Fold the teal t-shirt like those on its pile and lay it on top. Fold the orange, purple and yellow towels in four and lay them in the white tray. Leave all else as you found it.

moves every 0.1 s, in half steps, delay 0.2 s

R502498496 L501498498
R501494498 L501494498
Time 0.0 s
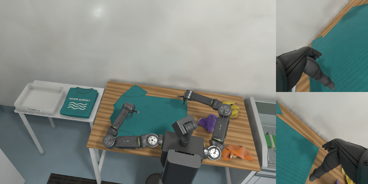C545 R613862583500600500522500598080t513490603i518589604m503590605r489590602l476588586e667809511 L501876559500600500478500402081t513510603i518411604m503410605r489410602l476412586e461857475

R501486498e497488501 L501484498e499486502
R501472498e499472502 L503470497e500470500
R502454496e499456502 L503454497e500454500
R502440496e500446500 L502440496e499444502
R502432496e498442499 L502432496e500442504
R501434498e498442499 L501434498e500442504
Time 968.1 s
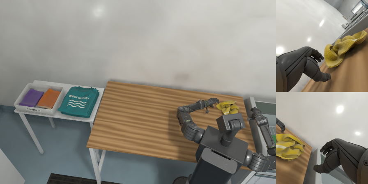C545 R748861548512590542524456587044t512511604i517568606m503568605r490568602l477570592e754862442 L698900606561575527432567469048t513491604i518431605m503430605r489430602l477428592e603856543

hold
hold
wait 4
L497496497
hold
hold
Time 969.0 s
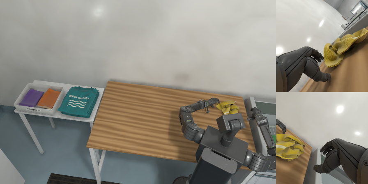C545 R748861548512590542523456587044t512511604i517568606m503568605r490568602l477570592e754862442 L700901607561575527432567469048t513491604i518431605m503430605r489430602l477428592e607856542

hold
L503498497
L510498498
L514498497
L517498496
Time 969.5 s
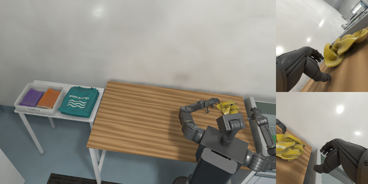C545 R748861548512590542523456587044t512511604i517568606m503568605r490568602l477570592e754862442 L700901607561575527432567469048t513491604i518431605m503430605r489430602l477428592e606856542

L517498496
L517498496
L517498496
L516498498
L516498498
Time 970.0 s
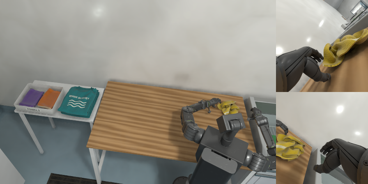C545 R748861548512590542523456587044t512511604i517568606m503568605r490568602l477570592e754862442 L703901607561575527432567469048t513491604i518431605m503430605r489430602l477428592e610856542

L517498496
L517498496
L514498497
L510498498
L506498496
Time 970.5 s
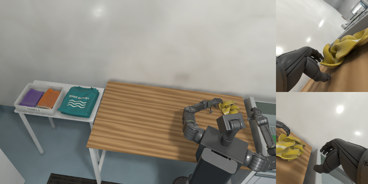C545 R748861548512590542524456587044t512511604i517568606m503568605r490568602l477570592e754862442 L707901607561575527432567469048t513491604i518431605m503430605r489430602l477428592e614855542

hold
hold
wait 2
L497498497t500494500i500505500m500505500r500505500l500504500
hold
L495500496i500505500m500505500r500505500
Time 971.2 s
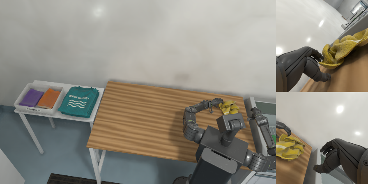C545 R748861548512590542523456587044t512511604i517568606m503568605r490568602l477570592e754862442 L708901607561575527432567469048t513491604i518431605m503430605r489430602l477428592e616855541

L495500496t500496500i500505500m500505500r500505500l500503500
L493500495t500496500i500505500m500505500r500505500l500504500
L493500495t500496500i500505500m500505500r500505500
Lt500496500i500505500m500505500r500505500l500504500
L496500494t500496500i500504500m500505500r500505500l500504500
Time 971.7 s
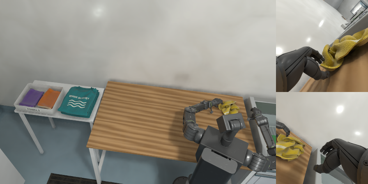C545 R748861548512590542523456587044t512511604i517568606m503568605r490568602l477570592e754862442 L708901606561575527432567469032t513483605i518439605m503439605r489438602l477435592e616856541

L496500494t500496500i500505500m500505500r500505500l500504500
L496500494t500496500i500505500m500505500r500505500l500504500
L495500496t500495500i500505500m500505500r500505500l500505500
L495500496t500495500i500505500m500505500r500505500l500505500
L496500494t500495500i500505500m500505500r500505500l500505500
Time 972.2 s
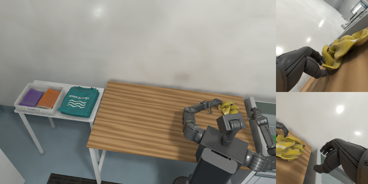C545 R748861548512590542523456587044t512511604i517568606m503568605r490568602l477570592e754862442 L707902606561575527432567469020t513478605i518446605m503446605r489446602l477440592e614856541

L496500494t500495500i500505500m500505500r500505500l500506500
L496500494t500495500i500504500m500504500l500506500
L495500496t500495500l500505500
Lt501488496i499506498m500504498r500506500l501508500
L497500497t502478491i499512495m500507497r500507500l501508500
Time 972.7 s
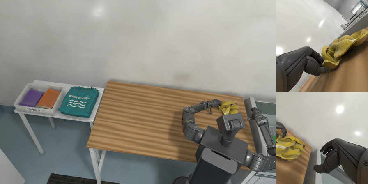C545 R748861548512590542523456587044t512511604i517568606m503568605r490568602l477570592e754862442 L706902605561575527432567469006t513471605i518453605m503453606r489452602l476449592e613857541

Lt502479490i499512495m500507497
Lt501484493i500510496m500505498
Lt501488495i500508497m500501500
Lt500491497i500507498l500501500
Lt500495498i499506498m500498501
Lt500497499m500498501r500501500
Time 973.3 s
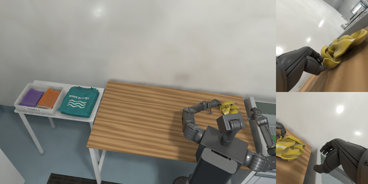C545 R748861548512590542523456587044t512511604i517568606m503568605r490568602l477570592e754862442 L706902605561575527432567469000t513465603i518453606m503458603r489460602l477458592e613857541

Lt500498499i499505498
Lt500499500i499504499
Lt500499500m500498501
Lt500501500i500502499m500497501r500498500l499499500
Lt501505501i500497500m500492502r500493501l499494500
Lt501511501i500491500m500488501r500483502l498485501
Lt501512501i500490500m500486501r500484500l500486500
Lt500509500i500491499m500488500r500487500
Lm500491500r500494499l501495499
Li500497499m500494500l501496499
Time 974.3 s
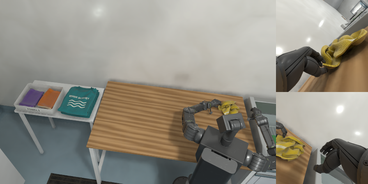C545 R748861548512590542523456587044t512511604i517568606m503568605r490568602l477570592e754862442 L706902605561575527432567469016t513475605i518445606m503447605r489447603l475447593e613857541

hold
Li500501500m500500501
Lm500503500l500499500
Li500502500
Lm500503500
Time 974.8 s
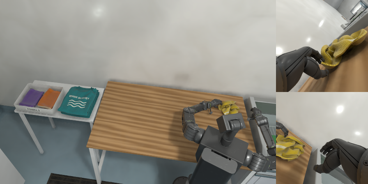C545 R748861548512590542523456587044t512511604i517568606m503568605r490568602l477570592e754862442 L706902605561575527432567469028t513479604i518440605m503438605r489441602l477441591e613857541

Li500501500
L499496493
L499496491
L500496489
L501496487
L501496487
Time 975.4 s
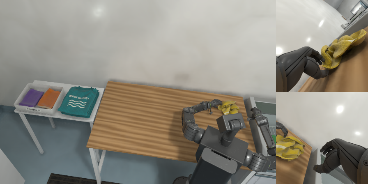C545 R748861548512590542523456587044t512511604i517568606m503568605r490568602l477570592e754862442 L706902605561575527432567469025t513480604i518442605m503442605r489441602l477440592e612857541

L501496487
L503496488
L502496490
hold
hold
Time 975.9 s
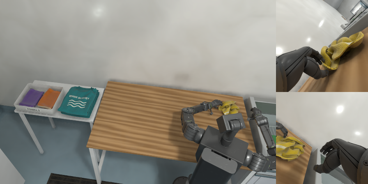C545 R748861548512590542523456587044t512511604i517568606m503568605r490568602l477570592e754862442 L707902603561575527432567469025t513480604i518442605m503442605r489441602l477440592e611858541

hold
L498500495
L498502490
L498504488
L499504487
hold
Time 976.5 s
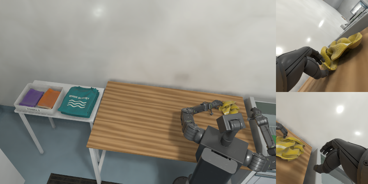C545 R748861548512590542523456587044t512511604i517568606m503568605r490568602l477570592e754862442 L707902602561575527432567469025t513480604i518442605m503442605r489441602l477440592e610858541

L499500493
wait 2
Lt500498500i500501500m500503500r500503500l500503500
Lt500496500i500503500m500505500r500506500l500505500
Lt500496500m500505500
Lt500496500i500504500m500506500r500506500l500505500
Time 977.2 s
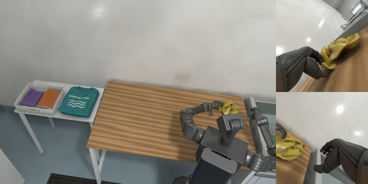C545 R748861548512590542523456587044t512511604i517568606m503568605r490568602l477570592e754862442 L707903600561575527432567469025t513479604i518442605m503443605r489442602l477440592e609859540

Lt500496500i500504500m500506500r500506500l500505500
Lt500496500r500506500l500505500
Lt500496500i500504500m500504499l500505500
Lt500496500i500504500l500503500
Lt500496500i500504500m500502500
